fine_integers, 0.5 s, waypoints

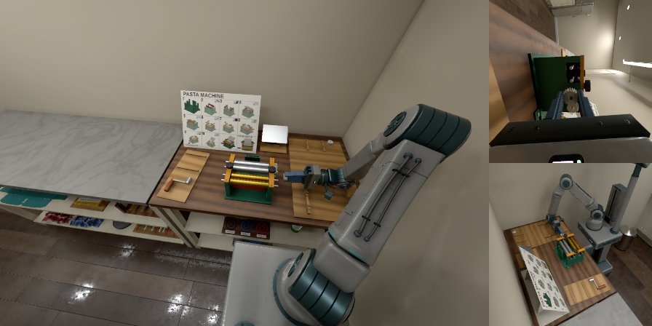R 429 40 101, -5 99 -10, -5 10 99, 27. Base. Camera 1 161 657, 65 9 -75, 14 -99 0
42868,4043,10065,1107,-23235,-21030,2702,0,0,0

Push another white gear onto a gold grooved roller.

40745,5383,10011,202,-22199,-22077,26,-4,2,4
